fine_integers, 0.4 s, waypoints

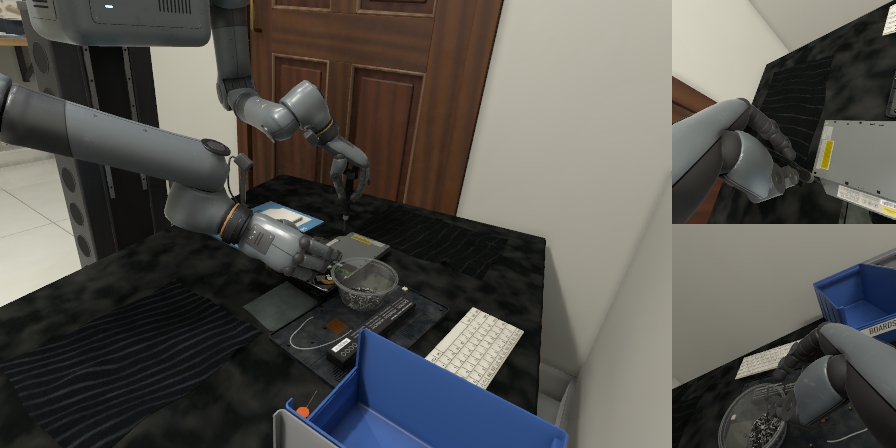R 552 -1 627, 30 81 -50, 94 -35 1, 8, tips 17 29 123, 25 63 125, 6 44 75, -13 40 66. L 423 250 624, -4 5 -100, -69 -73 -1, 8, tips 16 -34 123, 25 -58 124, 6 -59 124, -14 -43 56. Base. Camera 883 -468 960, -50 74 -44, 81 59 7
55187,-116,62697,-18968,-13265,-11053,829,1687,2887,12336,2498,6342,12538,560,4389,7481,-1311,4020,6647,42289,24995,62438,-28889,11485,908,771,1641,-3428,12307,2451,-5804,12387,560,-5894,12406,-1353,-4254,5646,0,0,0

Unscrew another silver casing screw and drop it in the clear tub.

55164,-50,62725,-18975,-13277,-11056,834,1625,2958,12411,2478,6351,12537,560,4392,7435,-1317,4020,6608,42483,25070,62355,-21422,23000,1058,0,2168,-7016,10470,2347,-3860,11489,560,-3958,11327,-1340,-4239,5664,2,20,0
